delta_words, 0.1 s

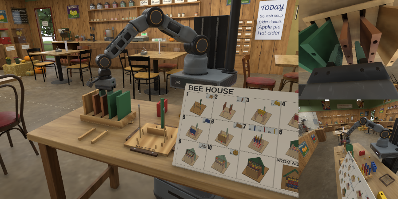R -234 343 1037, 0 100 0, -91 0 42, 36. Base. Camera 468, -1 33 94, 100 3 0

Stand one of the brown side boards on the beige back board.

R right 0 close 28 B500500500
